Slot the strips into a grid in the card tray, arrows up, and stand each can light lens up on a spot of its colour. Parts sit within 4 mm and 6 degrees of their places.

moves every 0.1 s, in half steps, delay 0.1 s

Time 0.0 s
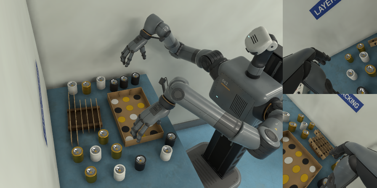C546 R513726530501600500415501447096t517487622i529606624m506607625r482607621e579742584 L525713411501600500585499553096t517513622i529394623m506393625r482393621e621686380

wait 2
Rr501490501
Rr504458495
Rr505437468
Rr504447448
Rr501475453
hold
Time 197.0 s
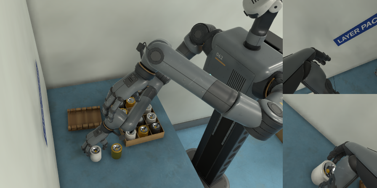C546 R471780424500600500408500461061t517508624i527585625m506585625r487540566e547725506 L499663395501600500585499553096t517513622i529394623m506393625r482393621e595636364

Rt500504500i500496500m500495500
Rt500504500i500496500m500495500
Rt500504500i500495500m500495500
Rt500504500i500495500m500494500
Rt500499500i500495500m500499500
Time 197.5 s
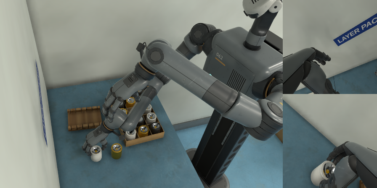C546 R471780424500600500408500461048t517513624i526578625m506578625r487540566e547725506 L499663395501600500585499553096t517513622i529394623m506393625r482393621e595636364

Rt500501500i500499500m500499500
Rt500509499i500497499m500496498r500500499
Rt501517498i500494499m500492498r500500497
Rt501521496i499491498m500490497
Rr500500497
R501486498t502521496i499489498m500489497r500500497
R500466500t502520497
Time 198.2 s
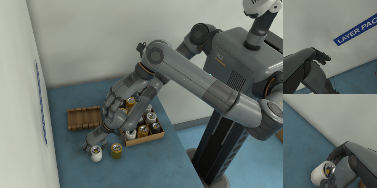C546 R471780424500600500408500461045t517515623i526577624m506577624r487540563e547725506 L499663395501600500585499553096t517513622i529394623m506393625r482393621e595636364

R500440500r500500497
R500416500
R507406513500502500500r500500497
R524416537500508500500e503502538
R543442562500520500500
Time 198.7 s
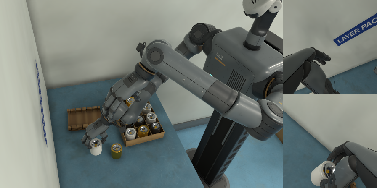C546 R473761426500600500407500463045t517515623i526576624m506577624r487540559e546725511 L499663394501600500585499553096t517513622i529394623m506393625r482393621e595636364

R554472580500530500500r500501499
R562494589500534500500
R564506591501534498500
R564510591501536498500r500501499
R562510589501536498500e568512553
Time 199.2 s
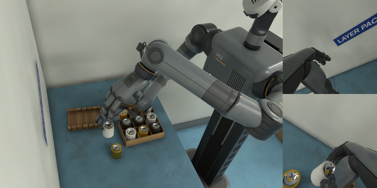C546 R488756448500600499401500490045t517515623i526576624m506577624r487541558e563731526 L499663395501600500585499553096t517513622i529394623m506393625r482393621e595636364

R560510588501536498500
R561510591503536500500
R562510589503536500500
R564510591500536500500
R562508587500534500500e577486545
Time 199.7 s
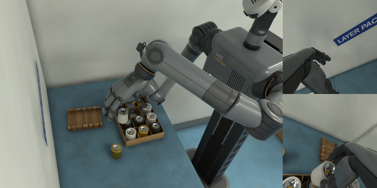C546 R504759472500600499403500523045t517515623i526576624m506577624r487542557e584732539 L499663395501600500585499553096t517513622i529394623m506393625r482393621e595636364

R559508584501532498500e572480544
R550508572503524500500
R536506554503514500500
R522504533
hold
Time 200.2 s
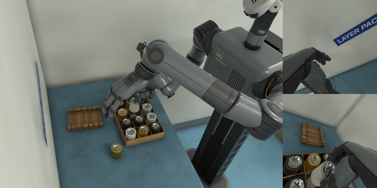C546 R517760491500600500410500543045t517515623i526576624m506577624r487542557e599726548 L499663395501600500585499553096t517513622i529394623m506393625r482393621e595636364

R502500501
hold
hold
R495524496
R491550495
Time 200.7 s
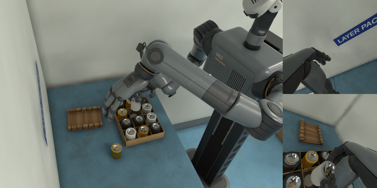C546 R518761491500600500410500543045t517515623i526576624m506577624r487542557e599726548 L499663395501600500585499553096t517513622i529394623m506393625r482393621e595636364

R492570497
R497574498e500500503
R500560500
R500536500
R502516501
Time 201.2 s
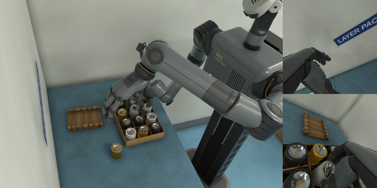C546 R516778491500600500410500543045t517515623i526576624m506577624r487542557e599727547 L499663395501600500585499553096t517513622i529394623m506393625r482393621e595636364

hold
R500500500
R500500500
Rt502516498i499492499m500492498r500501500
Rt501505500i500497500m500497500r500501500
Rt500499500i500501500m500501500r500499500
Rt500499500i500501500r500499500
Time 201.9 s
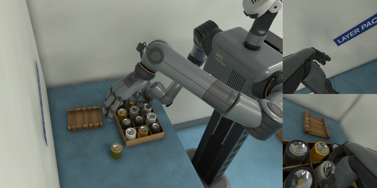C546 R516779491500600500410500543048t517513624i526578625m506578625r487542557e599727547 L499663395501600500585499553096t517513622i529394623m506393625r482393621e595636364

Rt500499500i500502500m500502500
Rt500498500i500502500m500502500
Rt500495500i501506500m500506500r500500502
Rt500494500i501507500m500507500r500499505
Rt500496500r500499505
Rr500499506
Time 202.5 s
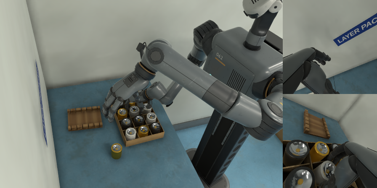C546 R516779491500600500410500543060t517508624i527584625m506585625r487541560e599727547 L499663395501600500585499553096t517513622i529394623m506393625r482393621e595636364

R500496500r500499505
R500480500
R500462497r500500502
R495444481500496500500r500500501
R488438460500492500500r500500501
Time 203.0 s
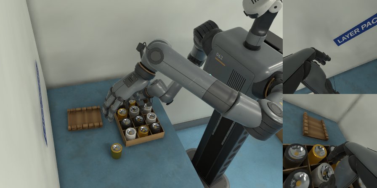C546 R516772489500600500409500542062t517507624i527586625m506586625r487540566e598727546 L499663395501600500585499553096t517513622i529394623m506393625r482393621e595636364

R478456434500486500500e449522468
R471480414500480500500e435524459
R469494404500478500500e434522451
R469500404500478500500
R467502406500476500500
